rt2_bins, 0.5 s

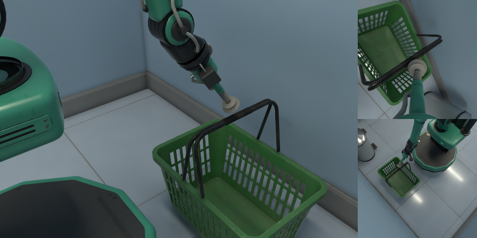R 528 -38 448, 57 -4 -82, 77 -34 55, 40. Camera 34 -514 865, 48 68 -56, 80 -60 -3

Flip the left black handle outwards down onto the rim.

0 128 133 116 126 127 129 0
